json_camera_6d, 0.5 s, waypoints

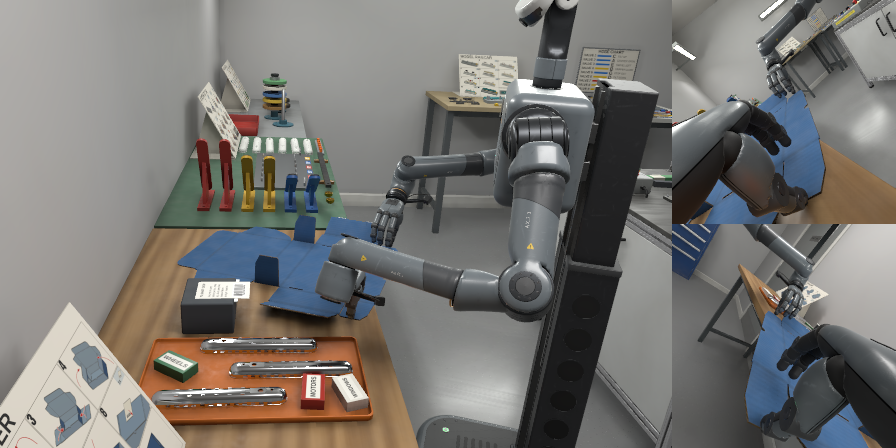R 151 52 1689, -22 98 -2, -32 -9 -94, 54, tips 16 9 124, 27 80 125, 6 80 125, -16 80 121. L 41 179 1339, 2 69 72, -20 71 -68, 52, tips 18 -11 123, 27 -80 125, 6 -80 125, -16 -81 121. Base. Camera 693, 5 -93 -37
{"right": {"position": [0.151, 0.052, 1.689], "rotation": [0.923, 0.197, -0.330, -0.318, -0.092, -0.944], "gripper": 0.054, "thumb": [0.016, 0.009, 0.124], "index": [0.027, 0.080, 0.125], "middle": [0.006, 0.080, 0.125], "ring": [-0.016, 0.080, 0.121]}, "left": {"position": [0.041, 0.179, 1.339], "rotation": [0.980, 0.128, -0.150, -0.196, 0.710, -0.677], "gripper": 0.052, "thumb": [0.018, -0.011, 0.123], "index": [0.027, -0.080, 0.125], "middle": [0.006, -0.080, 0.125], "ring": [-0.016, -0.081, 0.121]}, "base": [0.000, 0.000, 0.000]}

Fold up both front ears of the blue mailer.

{"right": {"position": [0.138, 0.050, 1.690], "rotation": [0.924, 0.194, -0.330, -0.316, -0.098, -0.944], "gripper": 0.039, "thumb": [0.018, 0.023, 0.123], "index": [0.027, 0.081, 0.125], "middle": [0.006, 0.080, 0.125], "ring": [-0.016, 0.080, 0.121]}, "left": {"position": [0.030, 0.179, 1.346], "rotation": [0.980, 0.123, -0.154, -0.195, 0.724, -0.662], "gripper": 0.036, "thumb": [0.017, -0.016, 0.124], "index": [0.026, -0.080, 0.124], "middle": [0.006, -0.080, 0.125], "ring": [-0.016, -0.080, 0.121]}, "base": [0.000, 0.000, 0.000]}
